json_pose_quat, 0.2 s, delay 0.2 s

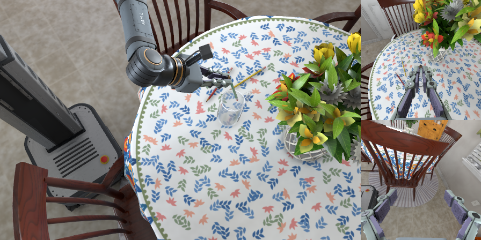R 599 -325 263, 30 82 -48, 95 -20 26, 106. L 446 539 316, 28 76 -59, 94 -35 -1, 6. Camera 716 248 997, -33 19 -93, 56 83 -3
{"right": {"position": [0.599, -0.325, 0.263], "rotation": [0.226, -0.624, -0.593, -0.456], "gripper": 0.106}, "left": {"position": [0.446, 0.539, 0.316], "rotation": [0.259, -0.734, -0.507, -0.370], "gripper": 0.006}}

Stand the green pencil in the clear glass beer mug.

{"left": {"position": [0.445, 0.551, 0.270], "rotation": [0.223, -0.746, -0.520, -0.352], "gripper": 0.000}}
